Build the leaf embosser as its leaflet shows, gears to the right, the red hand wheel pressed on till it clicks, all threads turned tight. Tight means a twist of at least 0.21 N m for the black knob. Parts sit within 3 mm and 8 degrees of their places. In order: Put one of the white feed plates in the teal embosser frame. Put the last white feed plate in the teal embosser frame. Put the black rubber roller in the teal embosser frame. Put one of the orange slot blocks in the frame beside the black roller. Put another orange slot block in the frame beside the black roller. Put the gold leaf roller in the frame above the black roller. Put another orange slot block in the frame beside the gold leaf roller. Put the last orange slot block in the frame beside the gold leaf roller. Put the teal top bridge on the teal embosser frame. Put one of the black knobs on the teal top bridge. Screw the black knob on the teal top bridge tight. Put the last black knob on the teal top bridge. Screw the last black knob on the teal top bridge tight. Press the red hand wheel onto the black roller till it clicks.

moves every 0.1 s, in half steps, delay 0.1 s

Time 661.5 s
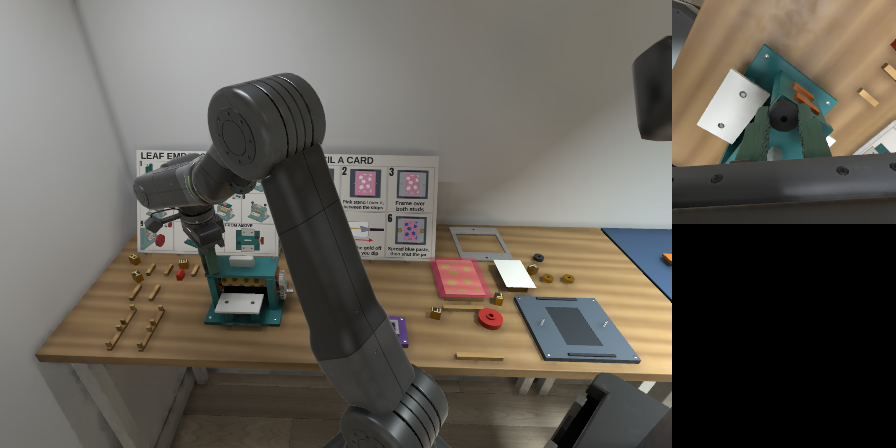C534 R428644412500600500444500583025e480539351

R500500500500608500500
R500500500500608500500
R500500500500608500500
R500500500500606500500
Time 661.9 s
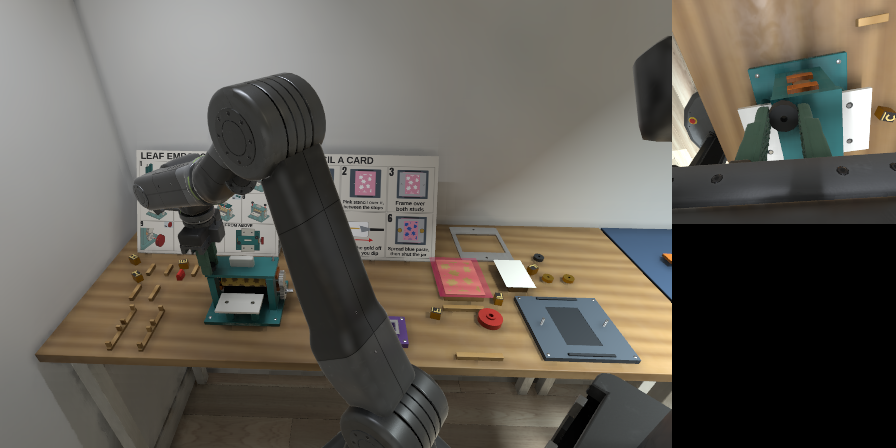C534 R428644412500600500533500594025e480539351

R500500500500606500500
R500500500500608500500
R500500500500608500500
R500500500500608500500
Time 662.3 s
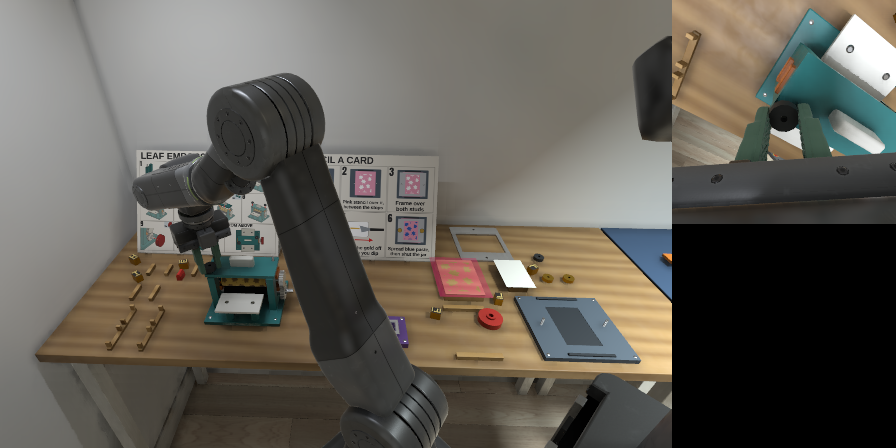C534 R428644412500600500592499540025e480539351

R500500500501608502500
R501500502501606502500
R501500502500606500500
R501500502500608500500
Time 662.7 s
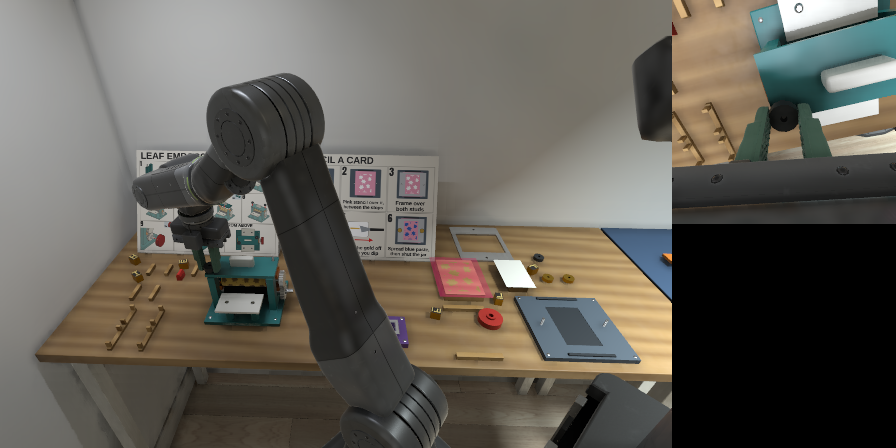C534 R428644412500600500592500460025e480539351

R503500501501608502500
R503500501501608502500
R503500501500608500500
R503500501500608500500
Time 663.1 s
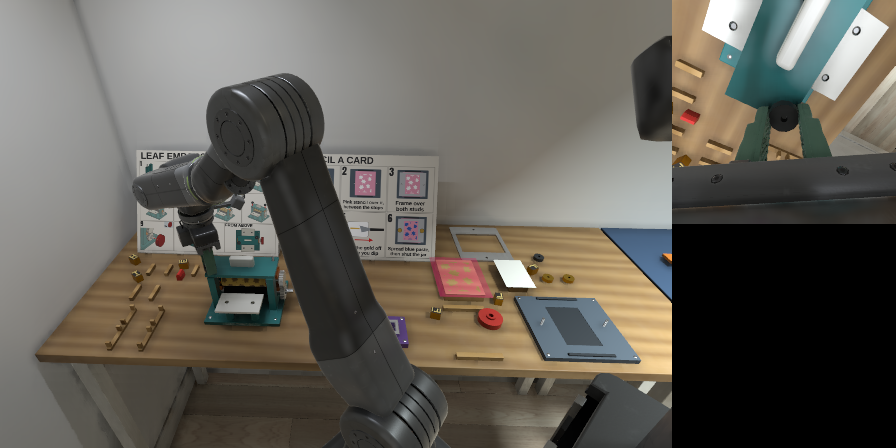C534 R428644412500600500533500406025e480539351

R503500501502608499500
R502500499502600499500
R502500499500560500500
R502500499500520500500
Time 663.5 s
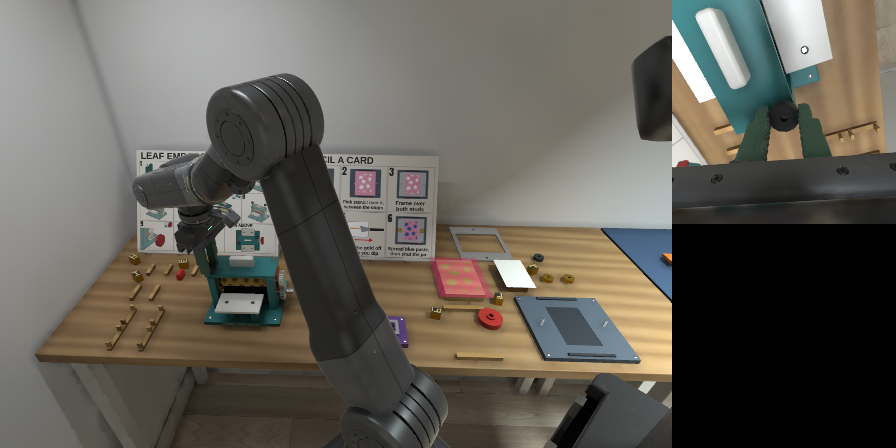C534 R428644412500600500459500409025e480539351

hold
hold
R502500499500500500510
R502500499500500500509
hold
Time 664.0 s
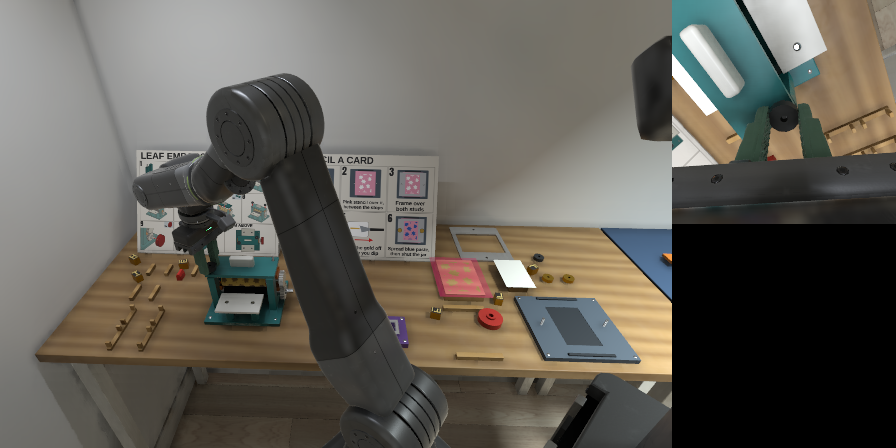C534 R428644412500600500456500410025e480539351

hold
hold
hold
R503498498500494500500
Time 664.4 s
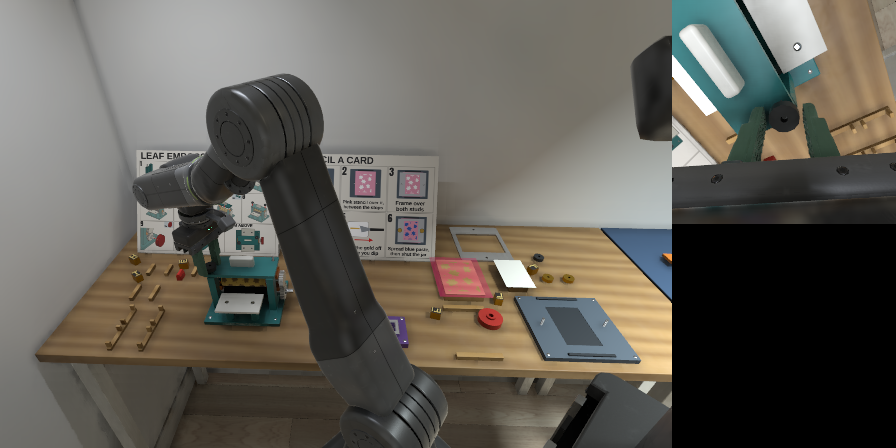C534 R428644412500600500456500410034e479539351

R503498498500458500500
R502498499501420502500
R502498499501404502500
R502498499500400500500
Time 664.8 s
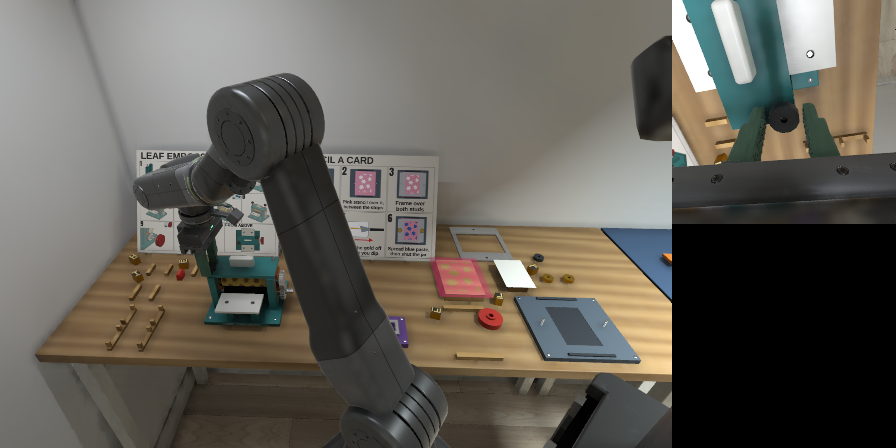C534 R428644412500600500505500400034e480539351

R500498500500400500500
R500498500500402500500
R502498499500402500500
R503498498500400500500
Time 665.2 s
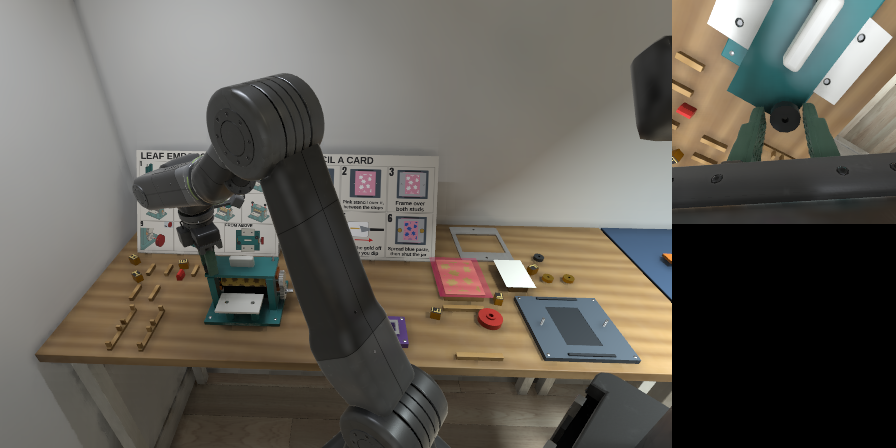C534 R428644412500600500573500431034e480539351

R503500498500400500500
R502500499500402500500
R500498500500402500500
R502498499500400500500
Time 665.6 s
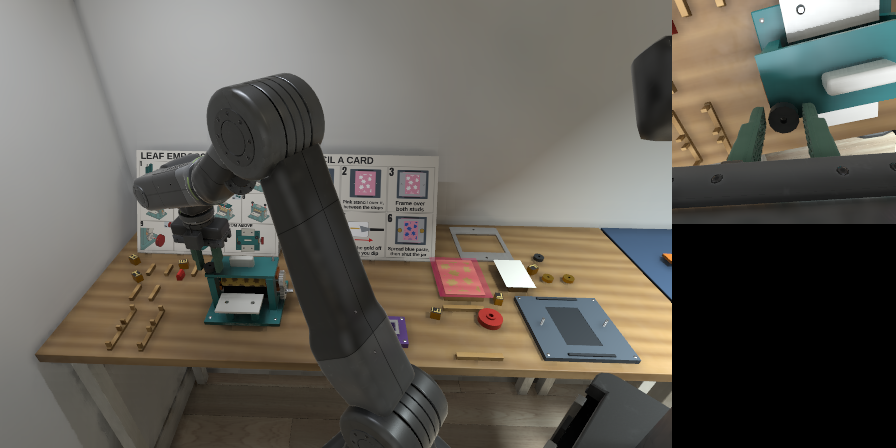C534 R428644413500600500600500500034e480539351

R502498496500400500500
R502498499500402500500
R500498500500402500500
R502500499500402500500
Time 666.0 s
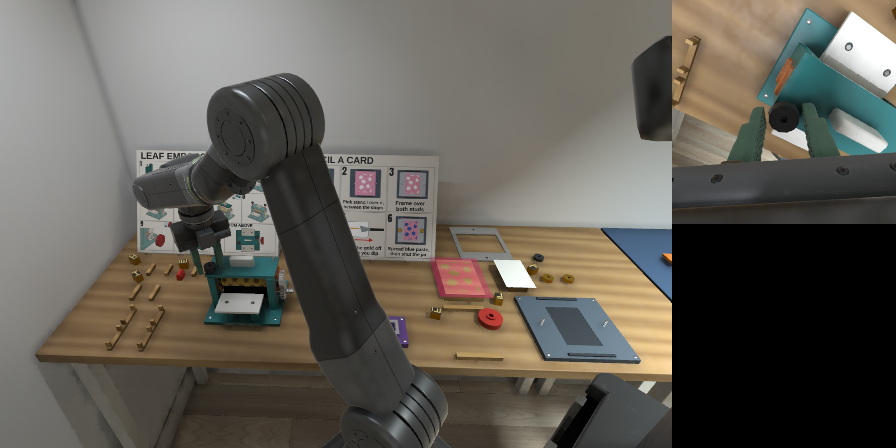C534 R428644413500600500572500569034e480539351

R503498498500400500500
R502498499500400500500
R502498499500402500500
R502500499500402500500
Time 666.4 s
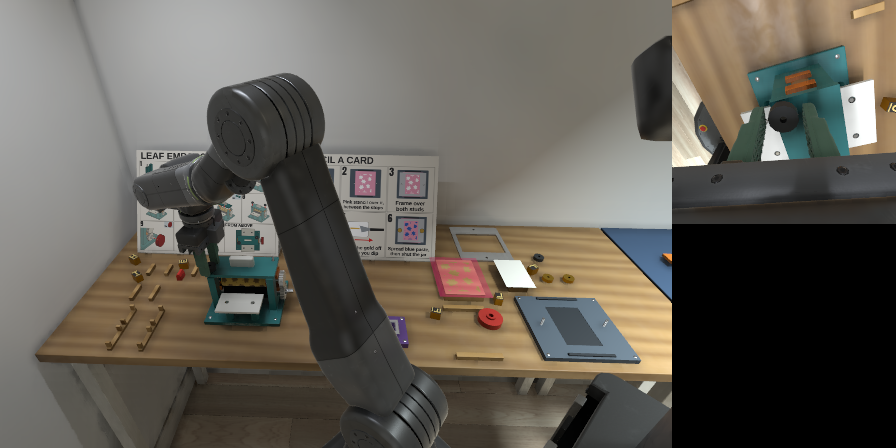C534 R428644412500600500514500599034e480539351

R502498499500400500500
R502498499500408500500
R502498499500444500500
R502500499500480500500
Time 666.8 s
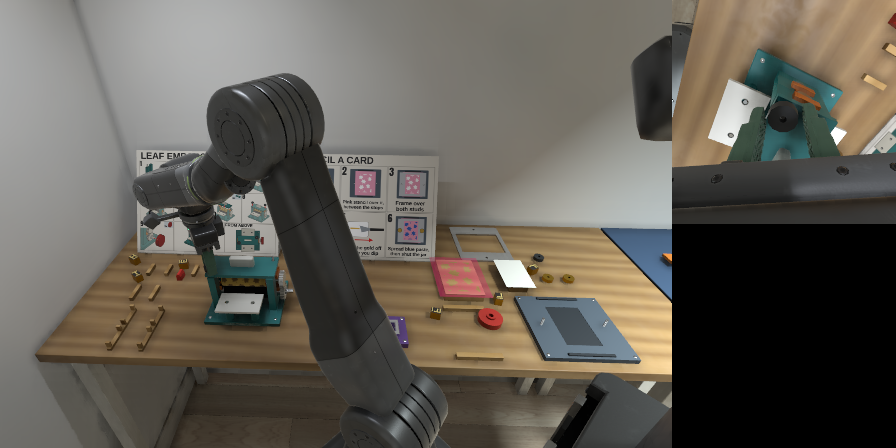C534 R428644412500600500445500584034e480539351

hold
R501498497500500500481
hold
R502498499
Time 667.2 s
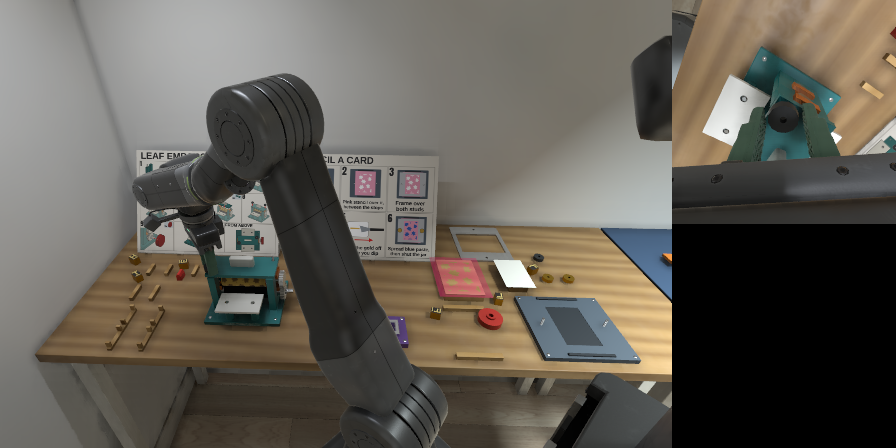C534 R428644412500600500444500583034e480539351

hold
hold
hold
R502500499501508502500
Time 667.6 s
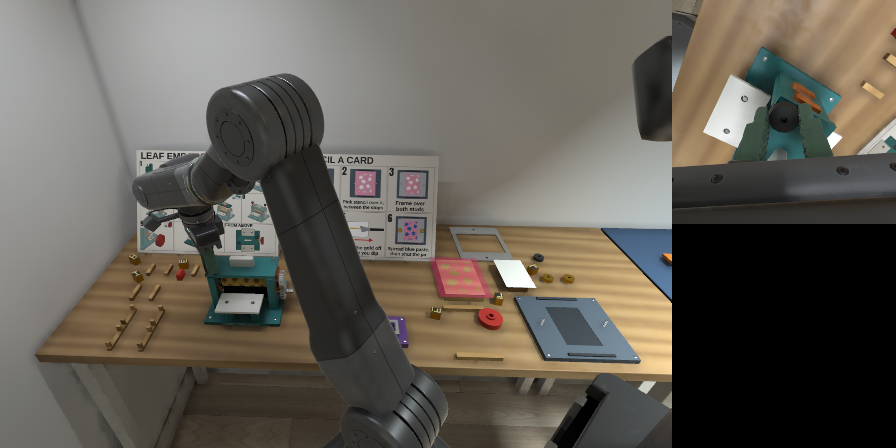C534 R428644412500600500444501583027e480539351

R502500499501544502500
R502500499500580500500
R502500499500596500500
R502500499500598500500
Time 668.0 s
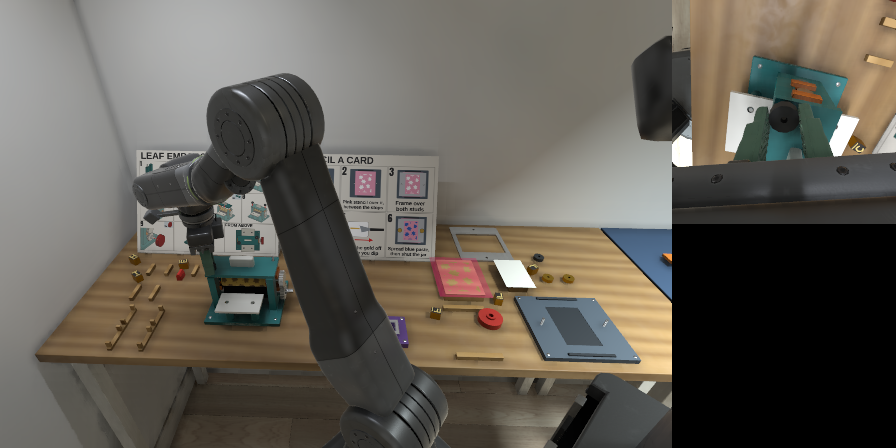C534 R428644412500600500492500600027e480539351

R502500499500598500500
R502500499500600500500
R502500499500600500500
R502500499500600500500
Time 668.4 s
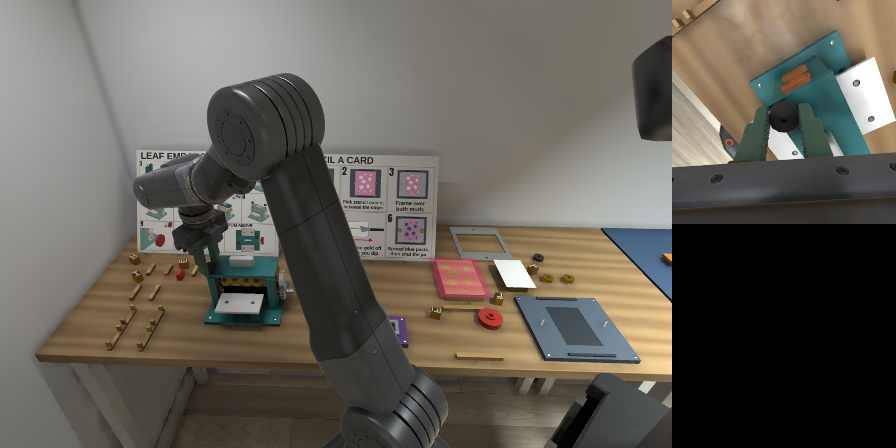C534 R428644412500600500563500578027e480539351

R502500499500600500500
R502500499500598500500
R502500499500598500500
R502500499500600500500
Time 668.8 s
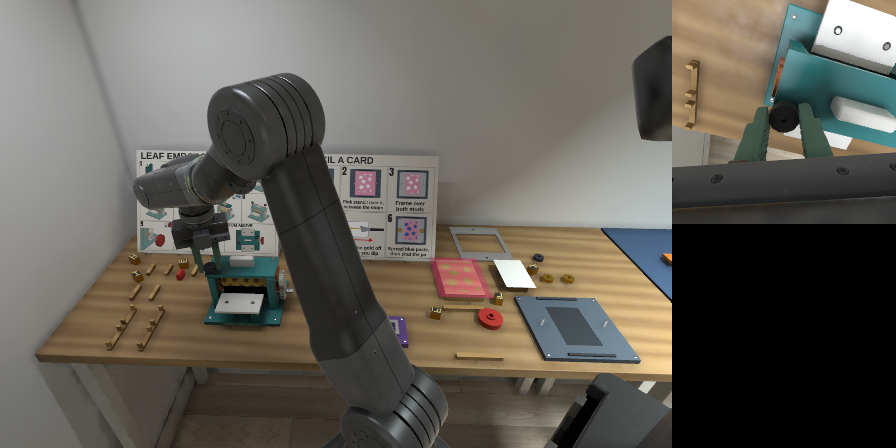C534 R428644412500600500599500513027e480539351

R502500499499600498500
R502500499499598498500
R502500499500598500500
R502500499500600500500
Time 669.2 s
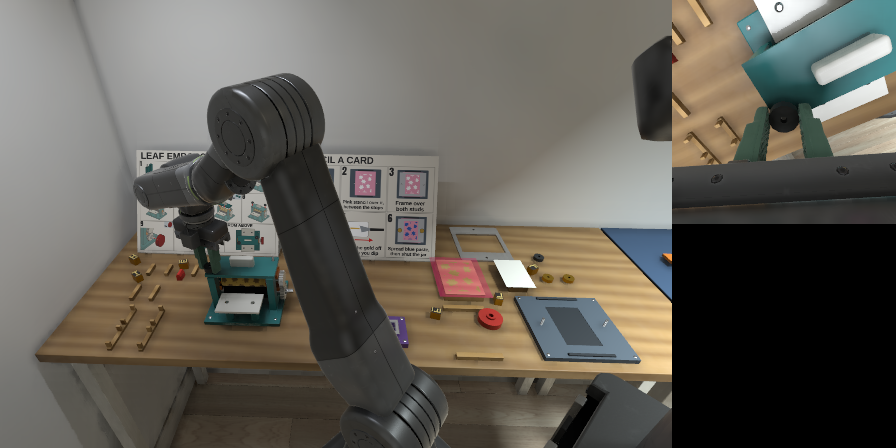C534 R428644412500600500586500449027e480539351

R502500499500600500500
R502500499500598500500
R502500499500598500500
R502500499500600500500
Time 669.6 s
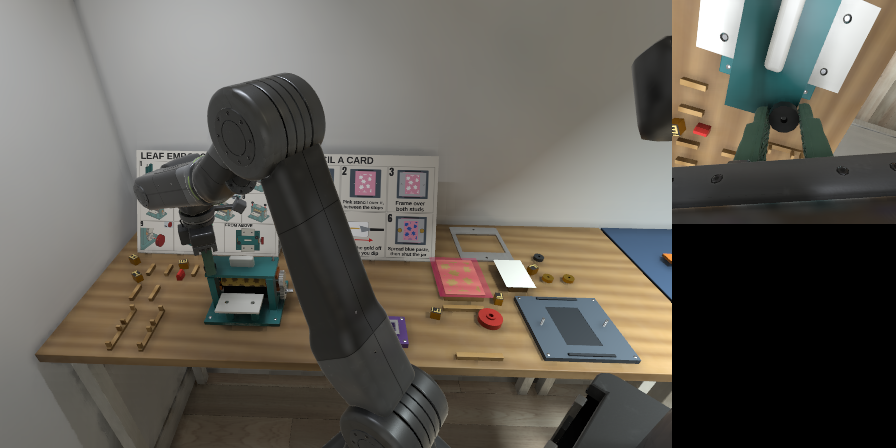C534 R428644412500600500518500402027e480539351

R500500500499600498500
R500500500499592498500
R500500500500556500500
R500500500501520502500
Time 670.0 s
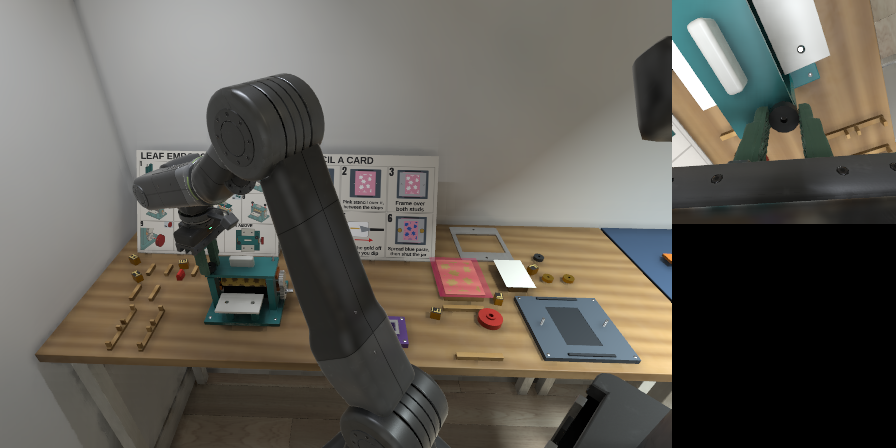C534 R428644412500600500457500409027e480539351

hold
hold
R500500500500500500510
R500500500500500500507
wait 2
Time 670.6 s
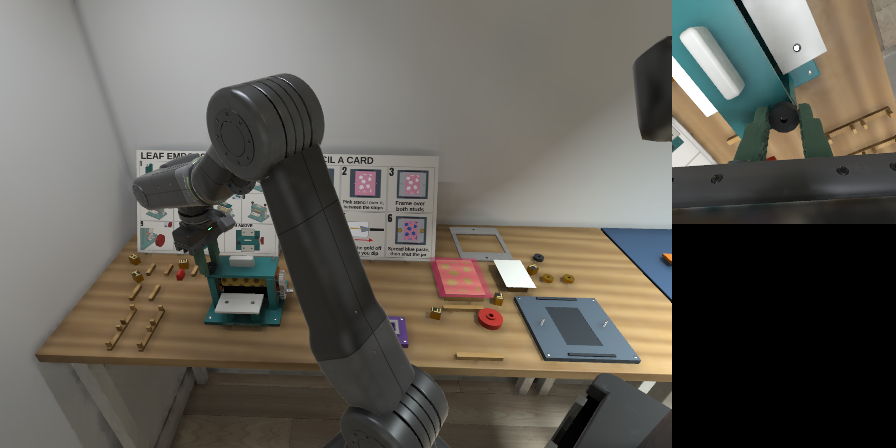C534 R428644412500600500455500410027e480539351

hold
hold
R503498498500492500500
R503498498500454500500
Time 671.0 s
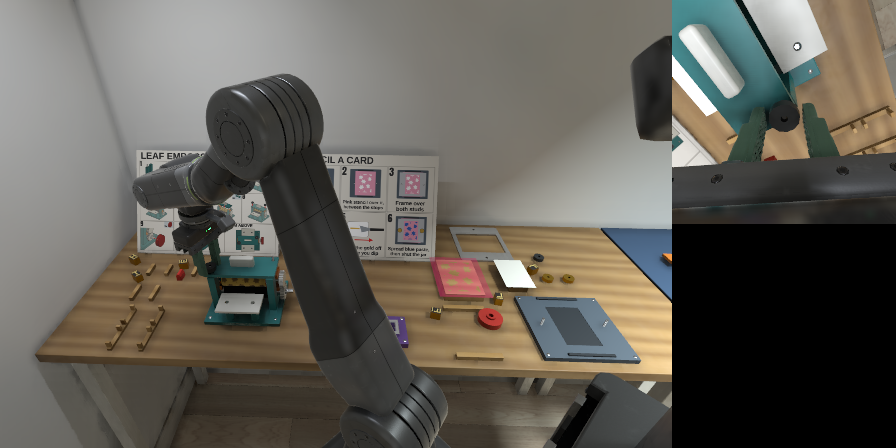C534 R428644412500600500456500410034e479539352

R502498499501412502500
R502498499501396502500
R502498499500394500500
R502498499500392500500
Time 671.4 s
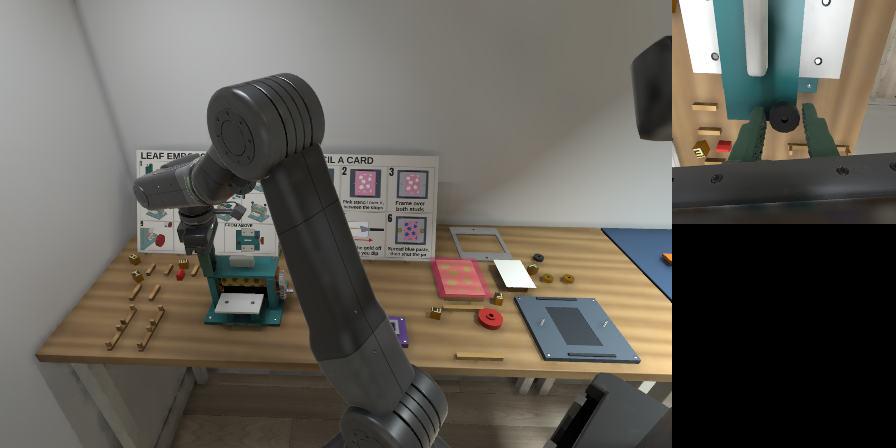C534 R428644412500600500519500402034e480539351

R502498499500392500500
R502498499500394500500
R501500497500394500500
R501500497500392500500
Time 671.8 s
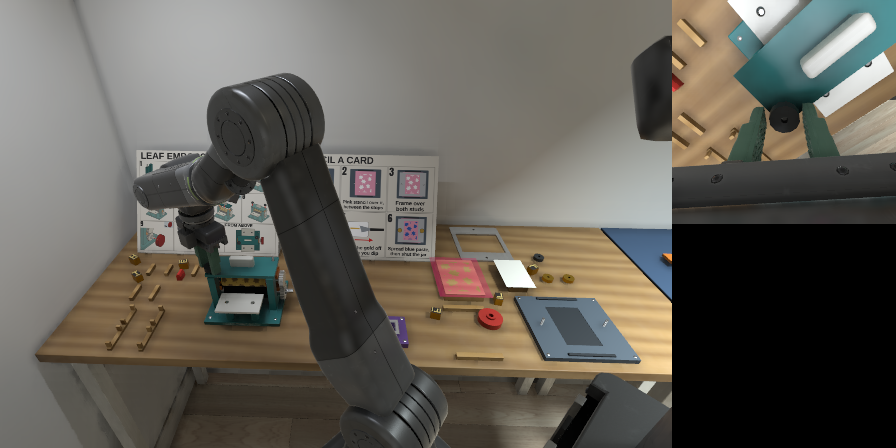C534 R428644412500600500590500456034e480539351

R502498499500392500500
R502498499500394500500
R502498499500394500500
R502498499500392500500
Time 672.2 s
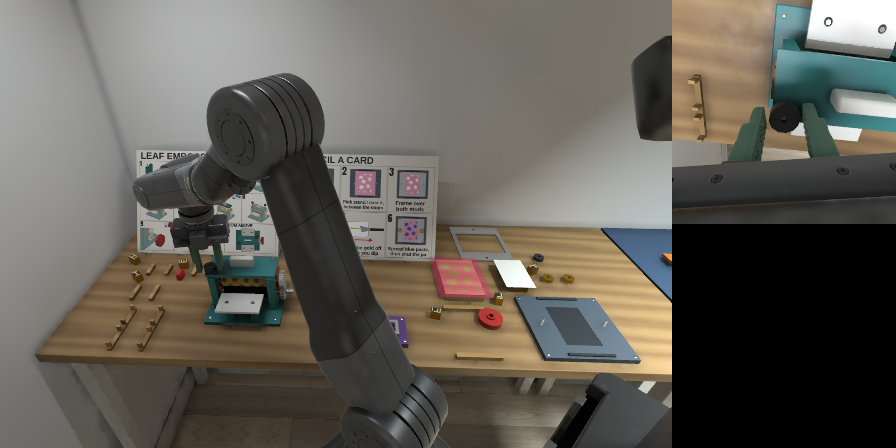C534 R428644412500600500596500526034e480539351

R502498499500392500500
R502500499500394500500
R502500499500394500500
R502498499500392500500
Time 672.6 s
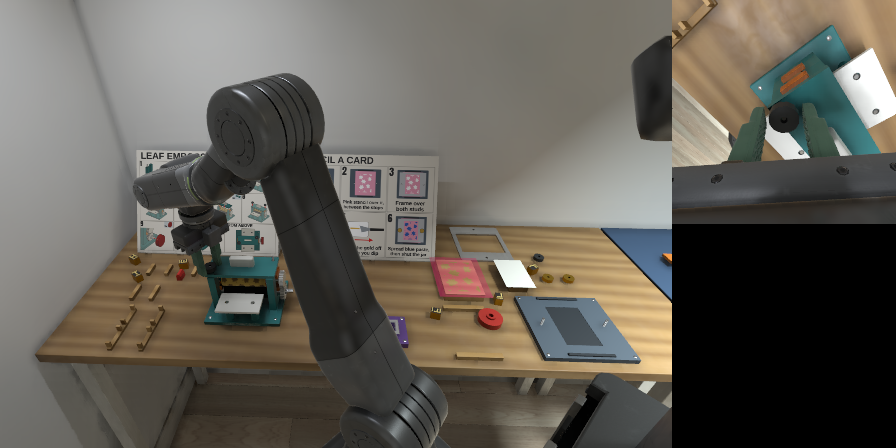C534 R428644412500600500546500589034e480539351

R502498499500392500500
R502498499500394500500
R502498499500394500500
R502500499500392500500
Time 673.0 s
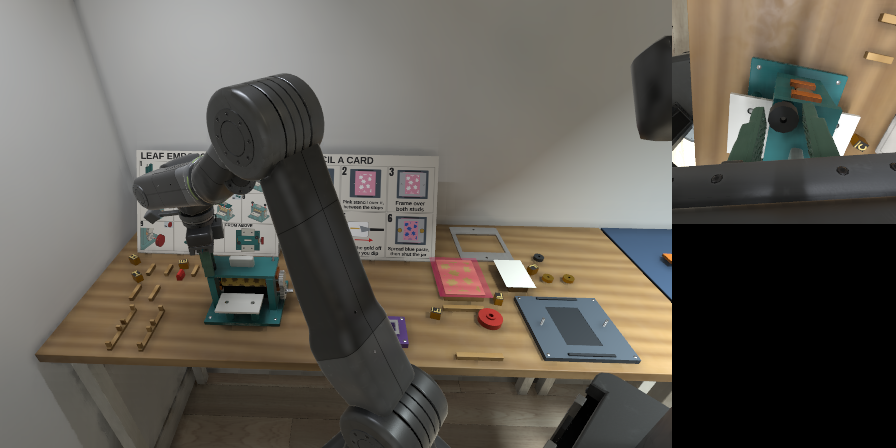C534 R428644412500600500457500590034e480539351

R502500499500392500500
R502498499500394500500
R502498499501394502500
R502498499501392502500
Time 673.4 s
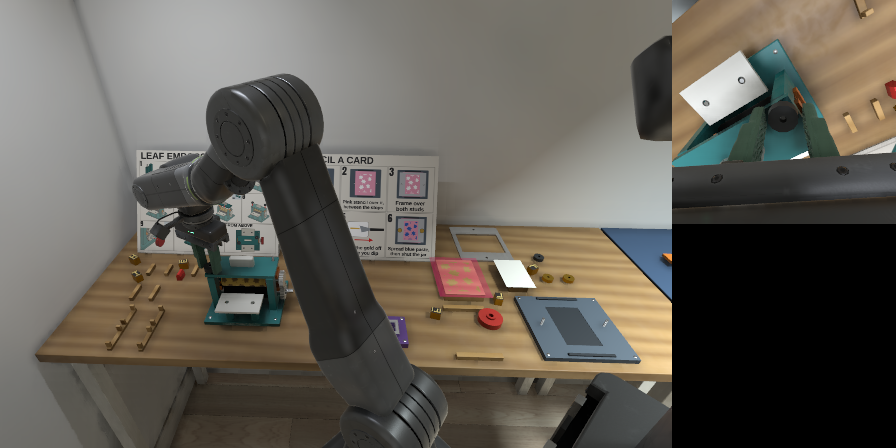C534 R428644412500600500405500530034e480539351

R503498498500392500500
R502498499500394500500
R502498499500400500500
R502500499500438500500
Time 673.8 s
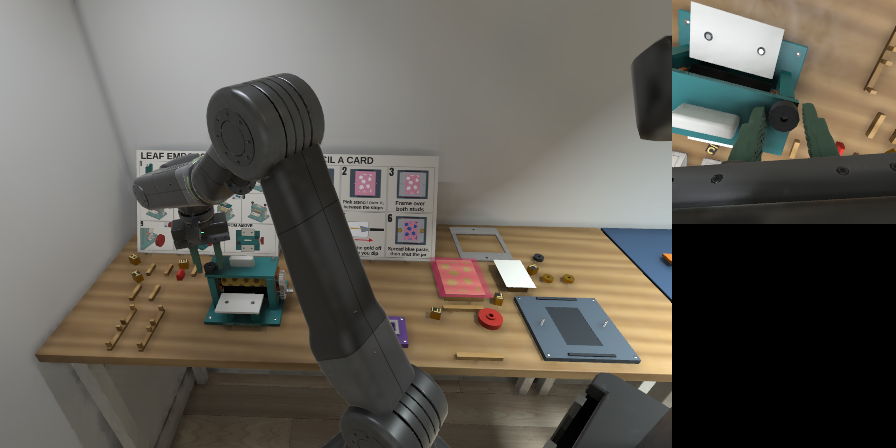C534 R428644412500600500412500452034e480539351

hold
R502498499500498500500
R502498499500500500482
hold
hold
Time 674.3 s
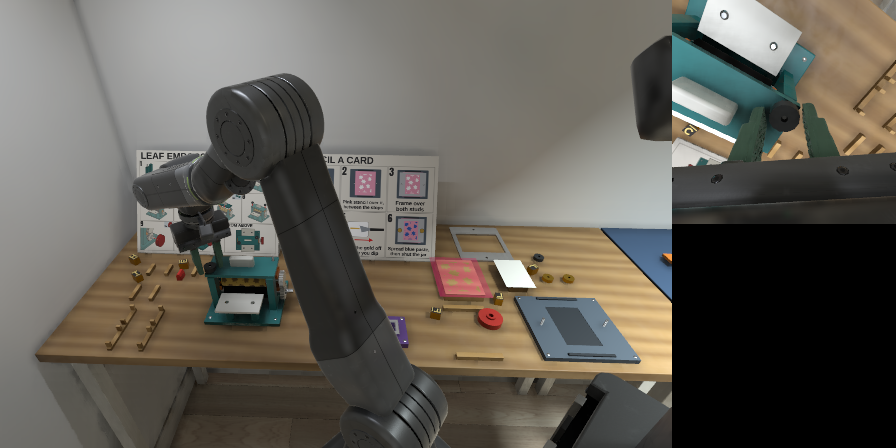C534 R428644412500600500417500444034e480539351

hold
hold
hold
R502498499500508500500
R502498499500546500500
